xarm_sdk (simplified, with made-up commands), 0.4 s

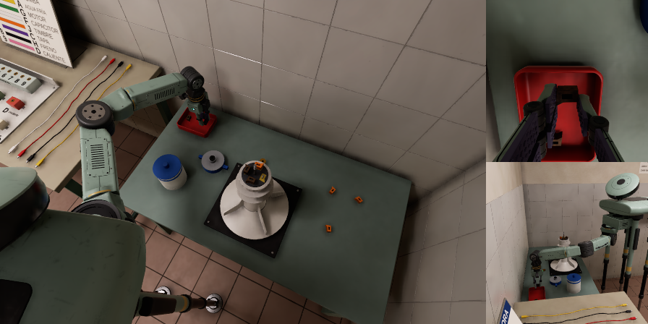R 831 -59 64, 0 0 -100, -96 28 0, 23. Base. Camera 126 -361 1029, 47 9 -88, 13 -99 -3
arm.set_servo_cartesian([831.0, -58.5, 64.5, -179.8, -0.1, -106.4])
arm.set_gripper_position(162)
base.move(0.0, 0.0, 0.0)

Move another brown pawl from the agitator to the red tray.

arm.set_servo_cartesian([834.6, -54.3, 59.8, -179.8, -0.1, -106.6])
arm.set_gripper_position(95)
